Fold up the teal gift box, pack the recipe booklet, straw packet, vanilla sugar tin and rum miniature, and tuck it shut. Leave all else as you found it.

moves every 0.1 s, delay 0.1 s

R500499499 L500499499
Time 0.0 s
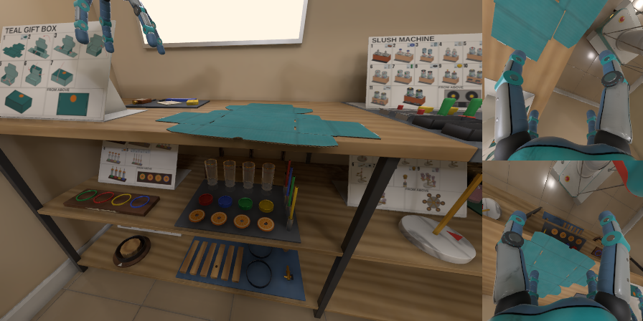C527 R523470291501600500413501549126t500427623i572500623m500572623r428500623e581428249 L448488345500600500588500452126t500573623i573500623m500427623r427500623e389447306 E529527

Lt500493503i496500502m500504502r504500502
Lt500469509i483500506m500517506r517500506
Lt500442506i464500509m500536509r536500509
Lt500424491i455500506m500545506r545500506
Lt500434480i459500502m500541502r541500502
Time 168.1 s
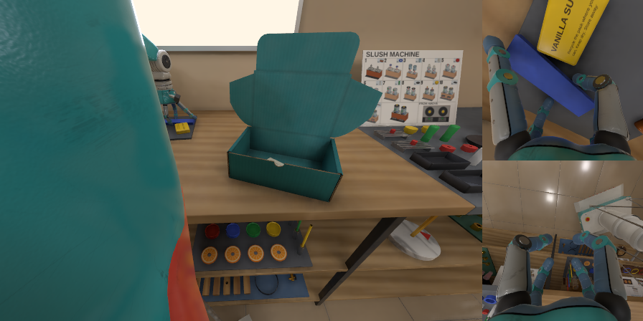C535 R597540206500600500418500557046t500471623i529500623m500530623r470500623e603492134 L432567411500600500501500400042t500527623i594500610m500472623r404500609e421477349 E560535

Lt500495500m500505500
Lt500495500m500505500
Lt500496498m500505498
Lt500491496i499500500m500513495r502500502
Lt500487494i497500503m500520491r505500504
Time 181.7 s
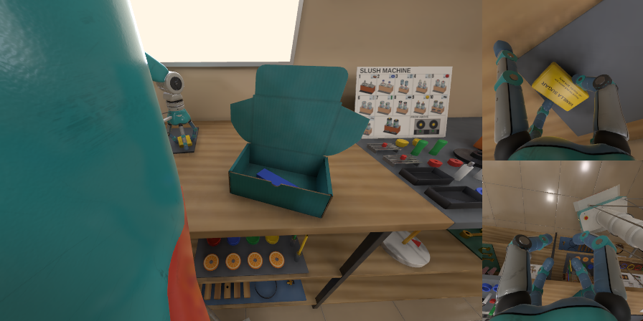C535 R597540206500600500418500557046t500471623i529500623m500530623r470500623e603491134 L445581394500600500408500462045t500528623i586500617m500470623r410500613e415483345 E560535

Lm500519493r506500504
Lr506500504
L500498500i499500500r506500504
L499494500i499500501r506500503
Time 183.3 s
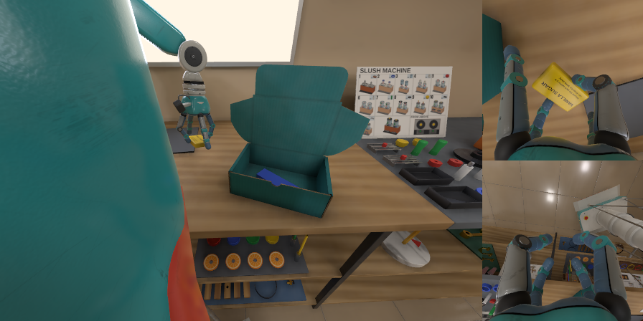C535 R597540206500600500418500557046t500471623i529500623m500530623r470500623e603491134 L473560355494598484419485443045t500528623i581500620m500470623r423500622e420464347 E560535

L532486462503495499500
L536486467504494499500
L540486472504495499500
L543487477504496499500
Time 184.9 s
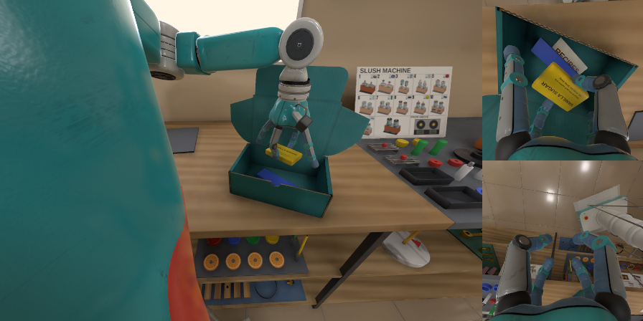C535 R597540206500600500418500557046t500471623i529500623m500530623r470500623e603491134 L530556332500600500429500429045t500528623i581500620m500470623r423500622e461505352 E560535

L500518501
L499530501
L499534501
L499531500
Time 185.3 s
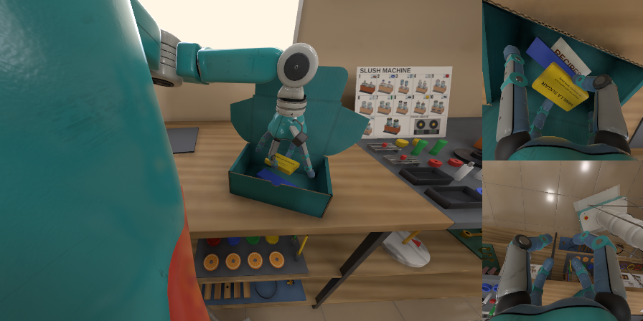C535 R597540206500600500418500557046t500471623i529500623m500530623r470500623e603491134 L530567332500600499429499429045t500528623i581500620m500470623r423500622e460510350 E560535

L500523500
L500516500
L499512500
L499509499
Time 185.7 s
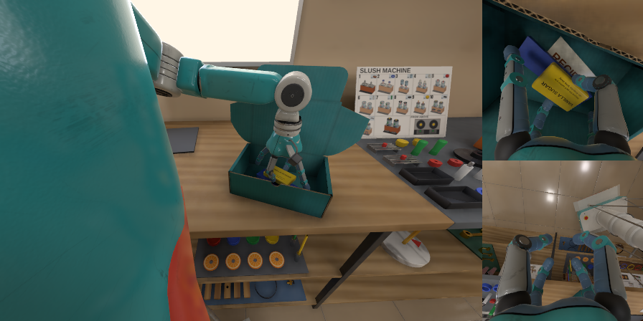C535 R597540206500600500418500557046t500471623i529500623m500530623r470500623e603491134 L530576332500600499429499429045t500528623i581500620m500470623r423500622e460514348 E560535

L499504500
hold
hold
hold
hold
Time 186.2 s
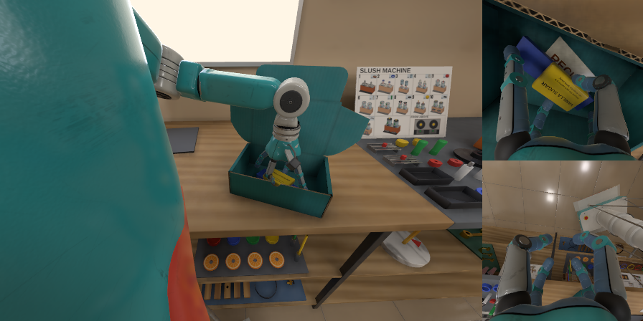C535 R597540206500600500418500557046t500471623i529500623m500530623r470500623e603491134 L530578333500600500429500429045t500528623i581500620m500470623r424500622e460515348 E560535

hold
L500498499
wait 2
L500498500t500488496m500517495r501500500
Lt500495498i502500499m500507498
Lt500501500i501500500m500499500r499500500
L500497499t500502500m500498500r499500500
Lt500503500m500497500
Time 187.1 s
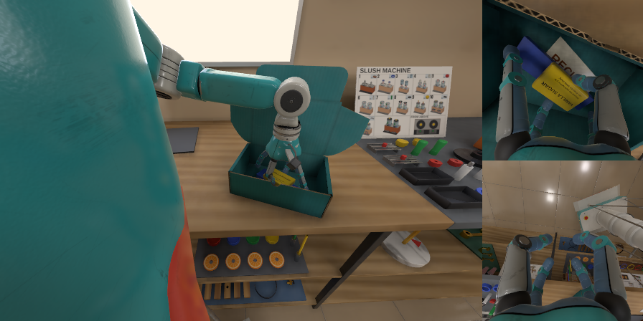C535 R597540206500600500418500557046t500471623i529500623m500530623r470500623e603491134 L530577332500600500429500429048t500529623i581500620m500468623r423500622e460514348 E560535

Lt500504500i499500500m500497500
L499499500t500507500i506500496m500495500r492500496
Li510500493r489500493
Lt500504500i513500491r489500493
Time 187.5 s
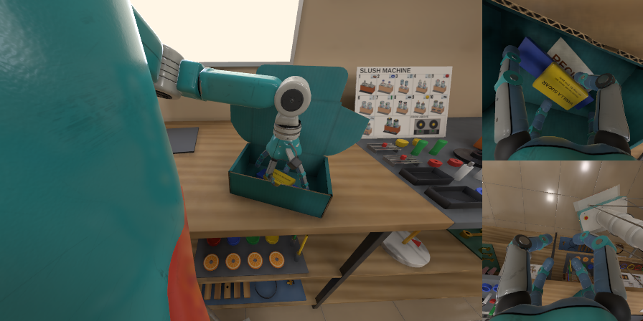C535 R597540206500600500418500557046t500471623i529500623m500530623r470500623e603491134 L530577332500600500429500429058t500535623i583500619m500464623r419500620e460514348 E560535

Lm500499500r491500493
L499492500t500505500i507500495m500496500r490500493
L499481500m500496500
L500473500i502500498r495500496
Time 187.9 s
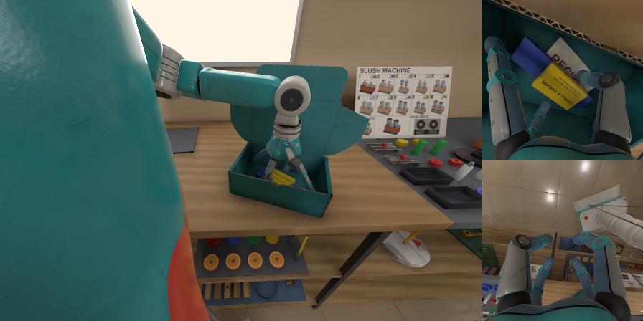C535 R597540206500600500418500557046t500471623i529500623m500530623r470500623e603491134 L530575332500600500429500429065t500539623i594500610m500461623r407500611e460513348 E560535

L500471499i502500498
L491469499r499500499
L475466499501500500500i503500497
L461471499502501501500
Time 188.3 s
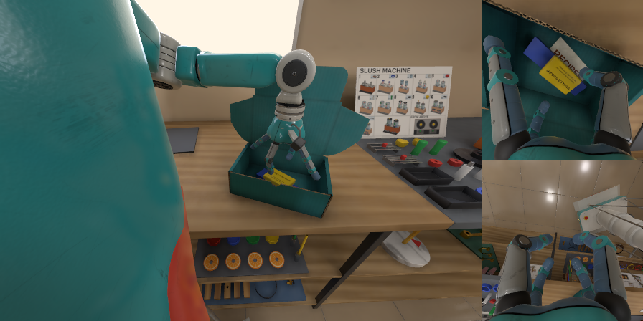C535 R597540206500600500418500557046t500471623i529500623m500530623r470500623e602491134 L527562332500600500429500429070t500542623i594500611m500459623r404500609e455506352 E560535

L452481500502502502500
L448490503502503502500
L447495507502504502500e453460500
L448497512503505502500
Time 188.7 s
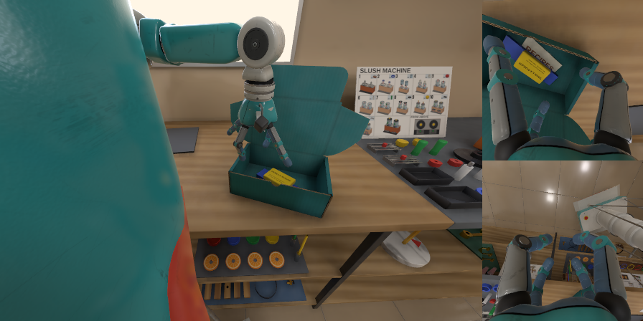C535 R597540206500600500418500557046t500471623i529500623m500530623r470500623e603491134 L506555333498600503427501432070t500542623i594500611m500459623r404500609e436492353 E560535

L450499518503505503500
L452501524503504503500
L456502530503504502500
L460502535502504502500
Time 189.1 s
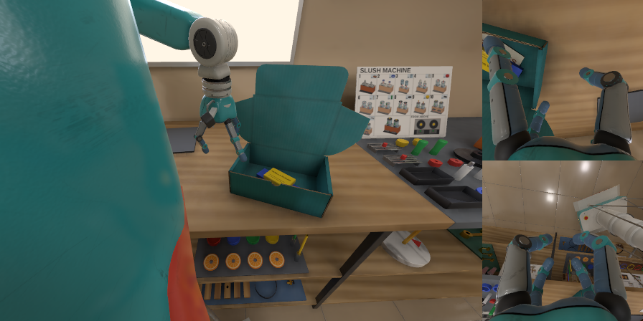C535 R597540206500600500418500557046t500471623i529500623m500530623r470500623e603491134 L485555342495600508422501437070t500542623i594500611m500459623r404500609e423467349 E560535

L463503538502504502500
L465504541502505502500
L466505542502505502500
L467507542502504502500
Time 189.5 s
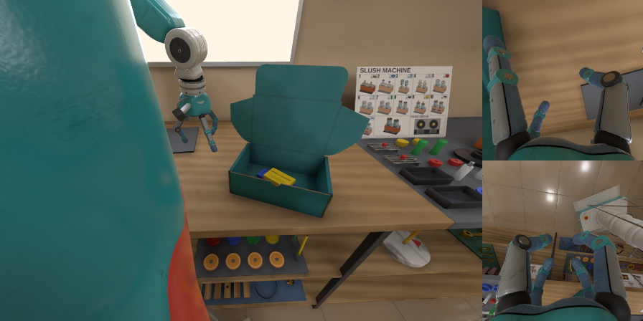C535 R597540206500600500418500557046t500471623i529500623m500530623r470500623e603491134 L469557360492599511418500443070t500542623i594500611m500459623r404500609e424450346 E560535

L466508540501505502500
L464510538500506501500
L462511536500506501500
L459513533500506501500
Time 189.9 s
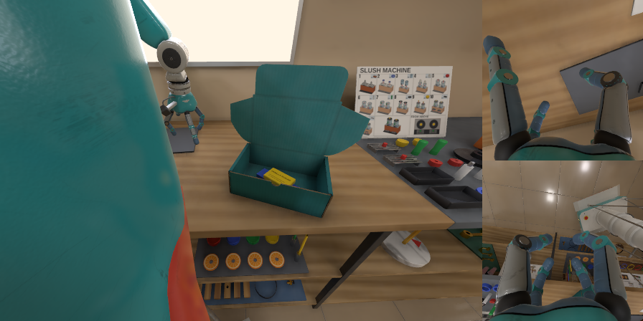C535 R597540206500600500418500557046t500471623i529500623m500530623r470500623e603491134 L454561377491599513414499449070t500542623i594500611m500459623r404500609e424450346 E560535

L457514528499506501500
L454515524499507500500
L452515520498508500500
L450513515498508500500
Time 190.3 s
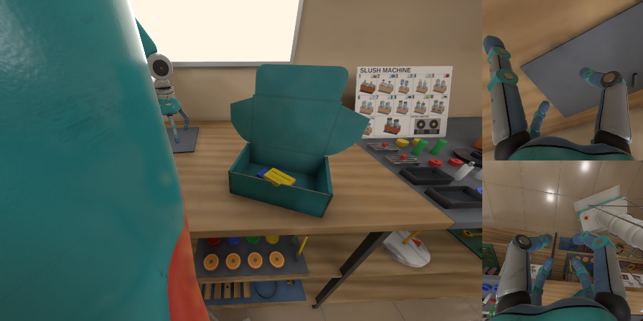C535 R597540206500600500418500557046t500471623i529500623m500530623r470500623e603491134 L434568389492599512409498458070t500542623i594500611m500459623r404500609e420456346 E560535

L449511511497509499500
L447508508497510499500
L447503505497510499500
L447496500496511498500
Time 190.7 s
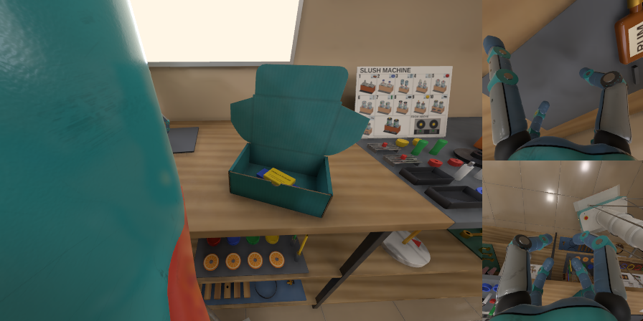C535 R597540206500600500418500557046t500471623i529500623m500530623r470500623e603491134 L412573394494600508405497470070t500542623i594500611m500459623r404500609e415463345 E560535

L448488497496512498500
L451485493496512498500e479508488
L454487490496511497500e474512483
R499499500 L463491490497508498500e479511485
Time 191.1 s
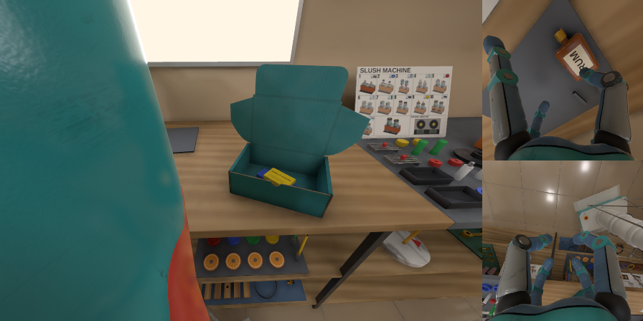C535 R597540206500600500418500557046t500471623i529500623m500530623r470500623e603491134 L390569392499600502401499487070t500542623i594500611m500459623r404500609e407467339 E560535

L483496495
hold
hold
hold
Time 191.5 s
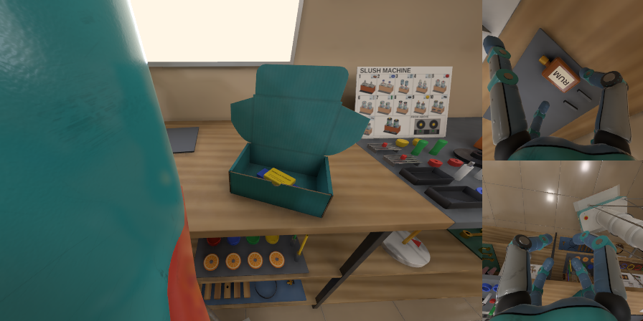C535 R597540207500600500418500557046t500471623i529500623m500530623r470500623e603491134 L383567390500600500400500492070t500542623i594500611m500459623r404500609e404468338 E560535

hold
hold
L500500499
hold
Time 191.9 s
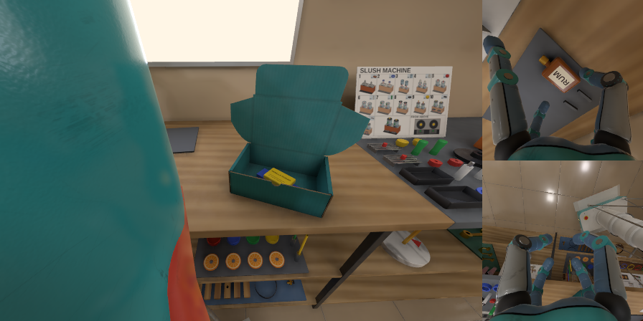C535 R597540207500600500418500557046t500471623i529500623m500530623r470500623e603491134 L383567390500600500400500492070t500542623i594500611m500459623r404500609e404468338 E560535

hold
L500499500
hold
L500501500
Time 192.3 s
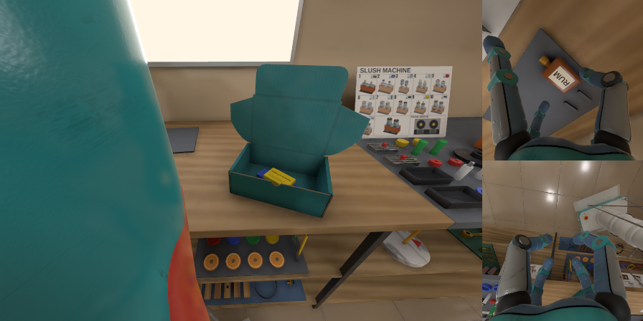C535 R597540207500600500418500557046t500471623i529500623m500530623r470500623e603491134 L384567390500600500400500492070t500542623i594500611m500459623r404500609e404469338 E560535

L501511499500501500500
L502520498500503500500e492521494
Re500500499 L502521498e494522495
L501518499
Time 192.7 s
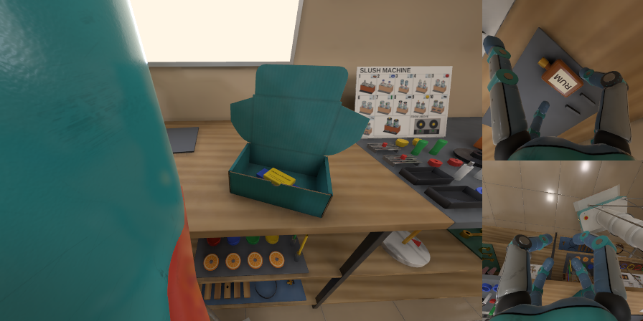C535 R597540207500600500418500557046t500471623i529500623m500530623r470500623e603491134 L384574389500600500400500494070t500542623i594500611m500459623r404500609e402476336 E560535

L501516500
L501514500
L499508500
L499502500
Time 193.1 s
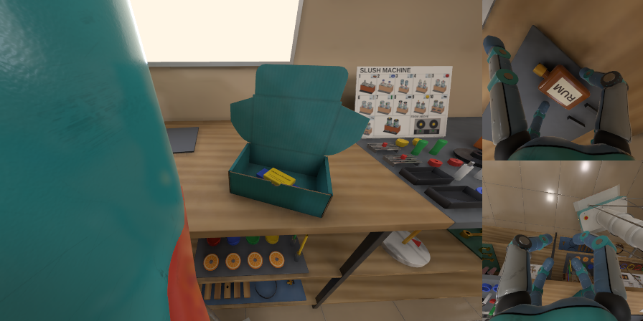C535 R597540207500600500418500557046t500471623i529500623m500530623r470500623e603491134 L385580389500600500400500495070t500542623i594500611m500459623r404500609e403482336 E560535

hold
hold
Lt500496500i502500498m500504500
Lt500495500m500505500
Lt500495500m500505500
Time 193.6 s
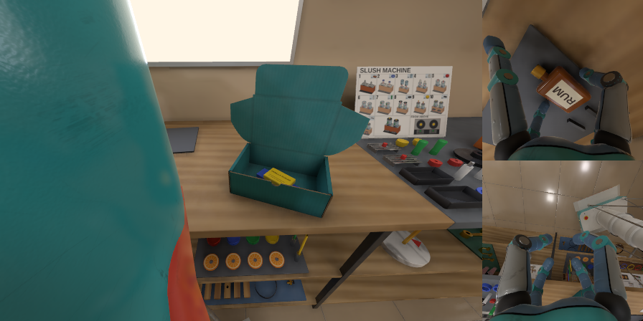C535 R597540207500600500418500557046t500471623i529500623m500530623r470500623e603491134 L384581390500600500400500495067t500540623i594500611m500460623r404500609e403482336 E560535

Lt500495500m500505500
Lt500495500m500505500
Lt500495500m500505500
Lt500495500m500505500
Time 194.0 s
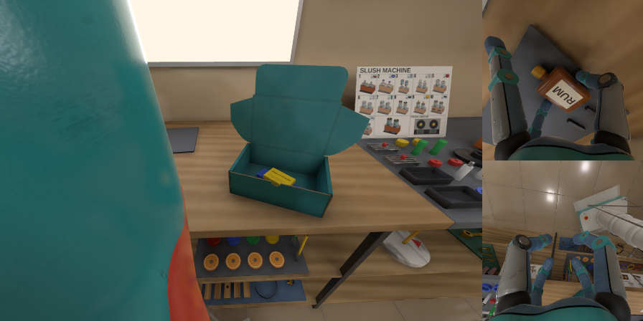C535 R597540207500600500418500557046t500471623i529500623m500530623r470500623e603491134 L384581390500600500400500495054t500533623i593500611m500466623r404500609e403482336 E560535

Lt500495500m500505500
Lt500501500m500505500
Lt500495499m500507498r501500501
Lt500490497i499500500m500515495r505500504
Lt500484494i497500502m500520492
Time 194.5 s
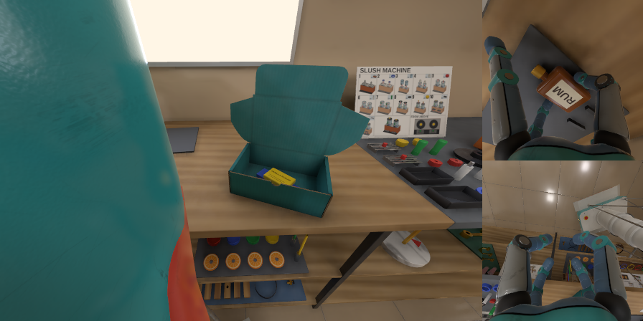C535 R597540207500600500418500557046t500471623i529500623m500530623r470500623e603491134 L384581390500600500400500495048t500531623i593500612m500470623r405500610e403482336 E560535

Li495500504r505500504
Lt500485494i496500503m500521492r505500504
Lt500485495r505500504
Li498500501r506500504
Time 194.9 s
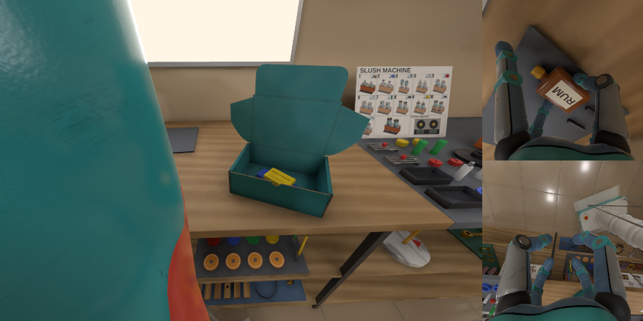C535 R597540207500600500418500557046t500471623i529500623m500530623r470500623e603491134 L384581390500600500400500495047t500530623i586500617m500470623r411500615e403482336 E560535

Lr506500504
L500498500r506500504
L500495500r506500503
L502489501
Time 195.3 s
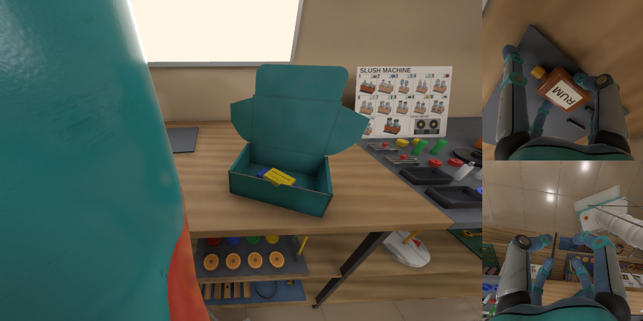C535 R597540207500600500418500557046t500471623i529500623m500530623r470500623e603491134 L384580390500600500400500495047t500530623i581500620m500470623r418500619e403482336 E560535

L514479506500500501500
L529472511500499503500r503500502
L543480513501497505500r504500502
L551493513501495506500
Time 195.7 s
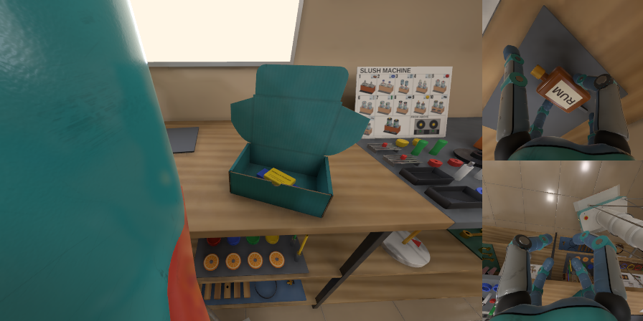C535 R597540207500600500418500557046t500471623i529500623m500530623r470500623e603491134 L396572394496600501400496492047t500530623i581500620m500470623r422500621e408470340 E560535

L554499510501494505500r501500500
L555500506501494505500r501500500
L555499500502494505500
L555497496502494505500
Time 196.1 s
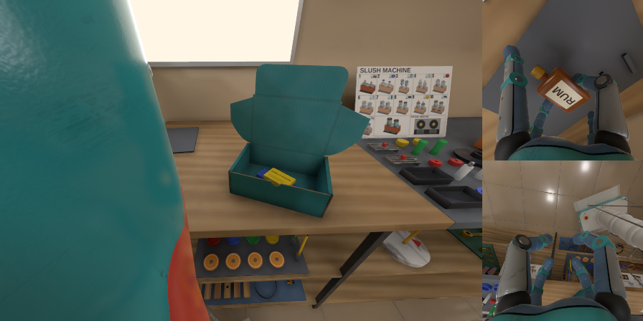C535 R597540207500600500418500557046t500471623i529500623m500530623r470500623e603491134 L420572396487599502402488484047t500530623i581500620m500470623r425500622e415467345 E560535

L553495491501494505500
L552494486501494504500
L550492480502494503500
L548490475502494502500
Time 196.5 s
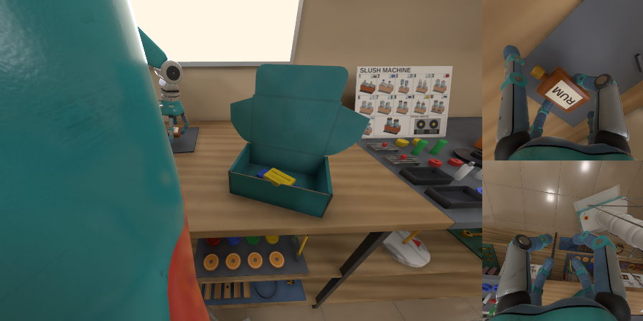C535 R597540207500600500418500557046t500471623i529500623m500530623r470500623e603491134 L443570390481598503405482475047t500530623i581500620m500470623r425500622e420468348 E560535

L543488470501493501500
L539487464501493500500
L535486460501493499500
L531485457501492498500
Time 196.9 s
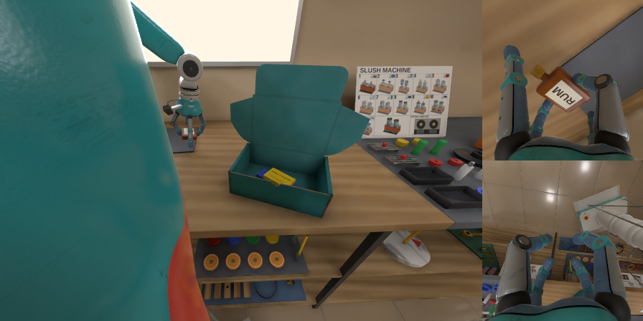C535 R597540207500600500418500557046t500471623i529500623m500530623r470500623e603491134 L460565375480598503408482465047t500530623i581500620m500470623r425500622e422466349 E560535

L529484456501492498500
L528485455500492497500
L528485456500492496500
L530484457500492496500
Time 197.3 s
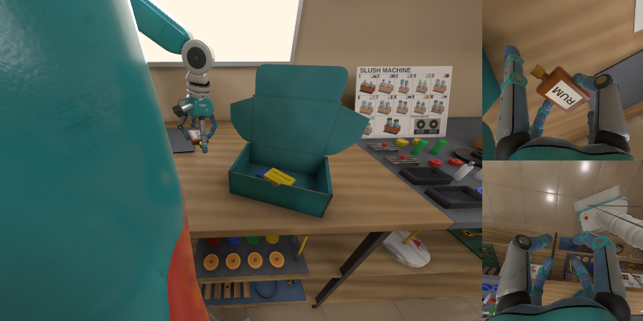C535 R597540207500600500418500557046t500471623i529500623m500530623r470500623e603491134 L473559356483599503412486455047t500530623i581500620m500470623r425500622e423464349 E560535

L533485460500491496500
L537486463500491495500
L541487468500491495500
L545488474500492495500
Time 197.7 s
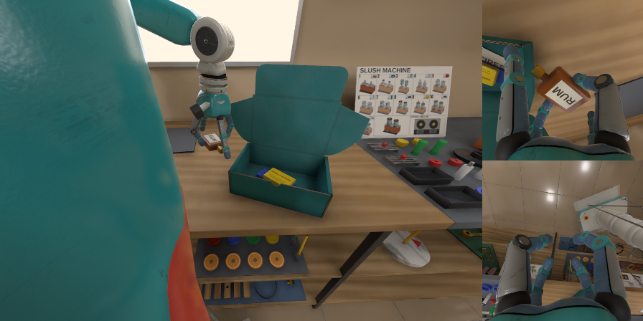C535 R597540207500600500418500557046t500471623i529500623m500530623r470500623e603491134 L489553340490599502418493443047t500530623i581500620m500470623r425500622e427477352 E560535

L549490480499492495500
L552493485499492496500
L553496489500492496500
L553500493500492496500
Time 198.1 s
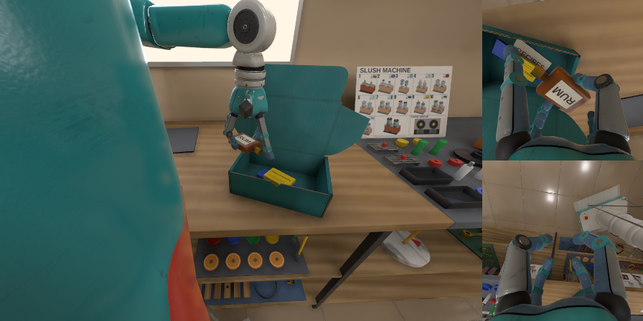C535 R597540207500600500418500557046t500471623i529500623m500530623r470500623e603491134 L512550333496600500425498434047t500530623i581500620m500470623r425500622e445495354 E560535

L549509496499494496500
L543517498499497497500
L525512499
L508503499
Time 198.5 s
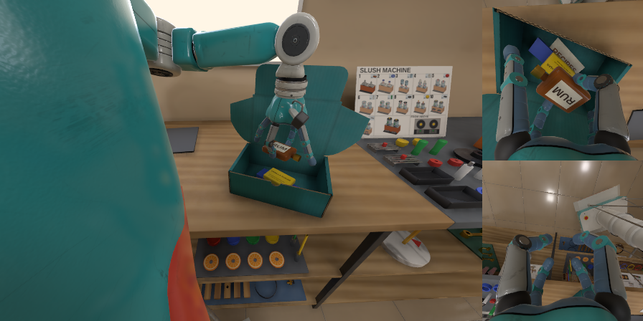C535 R597540207500600500418500557046t500471623i529500623m500530623r470500623e603491134 L530556332500600499429499429047t500530623i581500620m500470623r425500622e461505352 E560535

hold
hold
hold
hold
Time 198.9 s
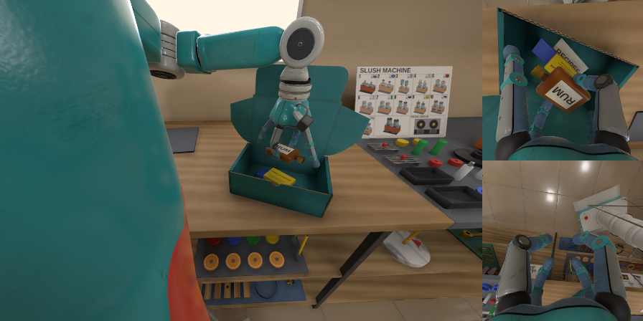C535 R597540207500600500418500557046t500471623i529500623m500530623r470500623e603491134 L530556332500600499429500429047t500530623i581500620m500470623r425500622e461505352 E560535

L499498501
hold
L499498500
hold
hold
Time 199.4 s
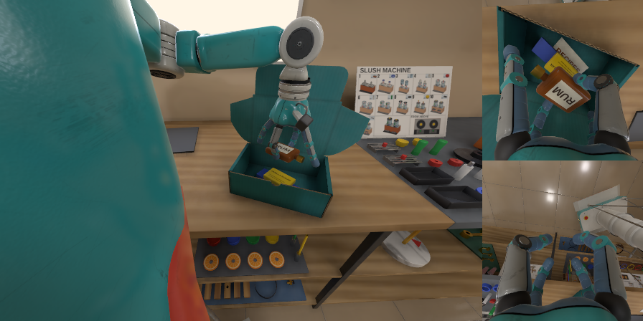C535 R597540207500600500418500557046t500471623i529500623m500530623r470500623e603491134 L530556332500600499429500429047t500530623i581500620m500470623r425500622e461505353 E560535

L499512500
L500525501
L500530501
L499527501
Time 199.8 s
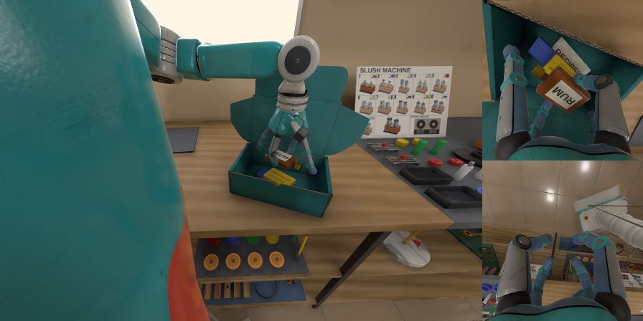C535 R597540207500600500418500557046t500471623i529500623m500530623r470500623e603491134 L530565332500600499429499429047t500530623i581500620m500470623r425500622e460509351 E560535

L499520501
L499513500
L500510500
L500508500
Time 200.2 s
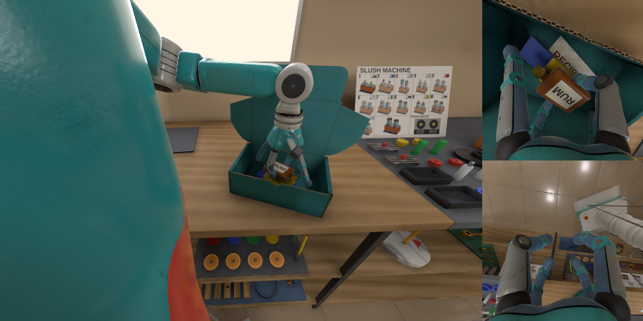C535 R597540207500600500418500557046t500471623i529500623m500530623r470500623e603491134 L530572333500600499429500429047t500530623i581500620m500470623r425500622e460512349 E560535

L499505499
L499501499
hold
hold
Lt500493498i502500499m500511497
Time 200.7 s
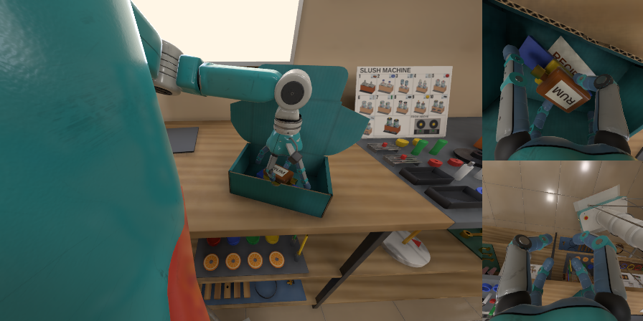C535 R597540207500600500418500557046t500471623i529500623m500530623r470500623e603491134 L530574333500600499429500429047t500530623i581500620m500470623r425500622e460513349 E560535

L500497499t500501500i501500500m500501500
Lt500501500m500499500
L500497500t500502500m500497500
Lt500503500i499500500m500496500
L499498500t500507500i504500497m500493500r494500497
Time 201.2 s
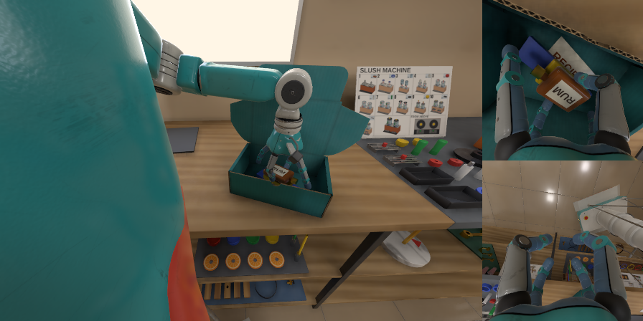C535 R597540207500600500418500557046t500471623i529500623m500530623r470500623e603491134 L530573333500600499429500429052t500533623i582500620m500467623r425500622e460512349 E560535

Lt500505500i510500494r487500493
Li511500492r486500492
L499496500t500501500i510500492r487500491
L499482500i507500494r491500493
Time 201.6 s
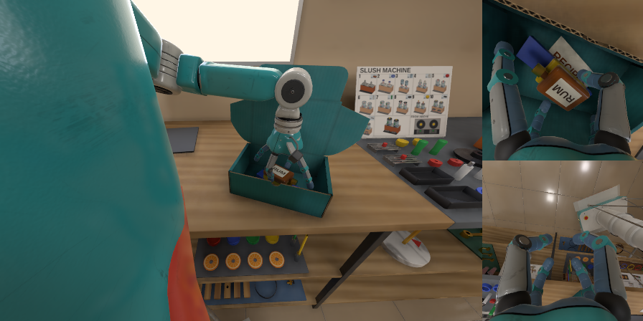C535 R597540207500600500418500557046t500471623i529500623m500530623r470500623e603491134 L530573333500600499429500429063t500538623i590500614m500462623r413500616e460512349 E560535

L500466498i505500496r493500495e502484508
L499457491
L499454483r498500498
L499453480
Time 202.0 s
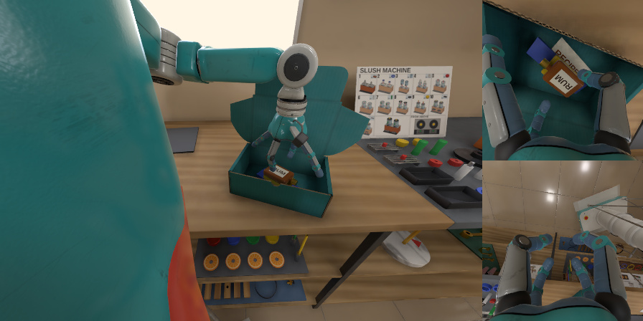C535 R597540207500600500418500557046t500471623i529500623m500530623r470500623e603491134 L530559330500600500429500429064t500538623i596500609m500461623r404500609e461505352 E560535

L499456481
L498472488r497500497
Lr497500497
hold
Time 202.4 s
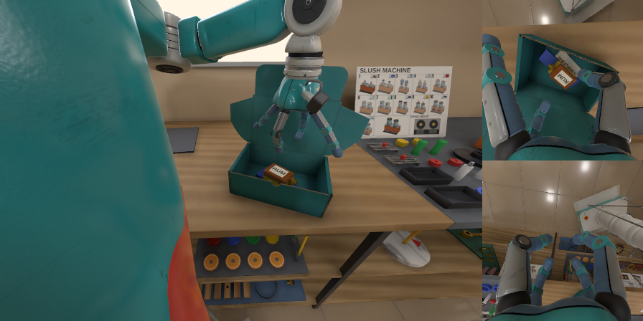C535 R597540207500600500418500557046t500471623i529500623m500530623r470500623e603491134 L530544324500600500429500429064t500538623i596500609m500461623r407500611e464502354 E560535

hold
L500499499
hold
L500499499
L500499499
Lr495500495
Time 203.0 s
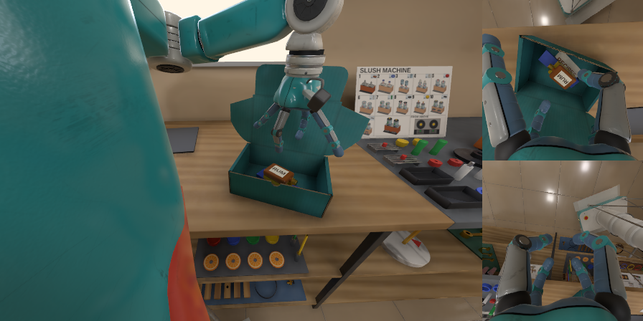C535 R597540207500600500418500557046t500471623i529500623m500530623r470500623e603491134 L530544324500600499429500429064t500538623i596500609m500461623r408500612e465502353 E560535

hold
Lr497500497
Lr497500497
Lt500502501i499500501m500498500r498500498
Lt500510502i494500505m500490502r503500502
Lt500522502i486500510m500478502r511500507
Lt500526500i480500512m500471500r516500509
Lt500522498i482500510m500476498r514500507
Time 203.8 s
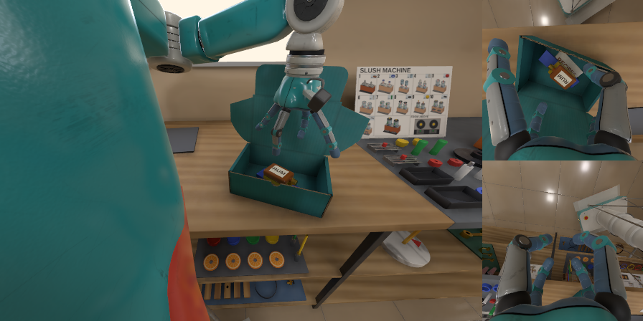C535 R597540207500600500418500557046t500471623i529500623m500530623r470500623e603491134 L530544324500600499429500429104t500558626i584500617m500442626r420500620e465502353 E560535

Lr508500503
Lt500508498r502500499
Lt500504499r498500498
hold
